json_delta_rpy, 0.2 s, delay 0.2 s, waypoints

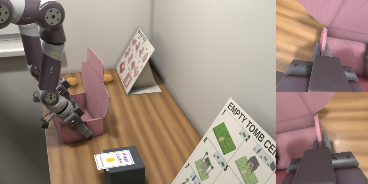R 440 -108 878, 57 4 -82, 4 -100 -2, 14. L 439 100 888, 58 0 -82, 3 -100 1, 15. Base. Camera 173 -1297 1673, 32 83 -46, 93 -36 1

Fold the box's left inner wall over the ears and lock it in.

{"right": {"position": {"x": 2.7, "y": 2.3, "z": -4.6}, "rotation": {"roll": -0.5, "pitch": -1.5, "yaw": -0.8}, "grip": 0.12}, "left": {"position": {"x": 1.1, "y": -2.6, "z": 0.0}, "rotation": {"roll": 0.8, "pitch": 0.3, "yaw": -0.7}, "grip": 0.07}, "base": {"forward": 0.1, "left": 0.0, "turn_left": 0.0}}
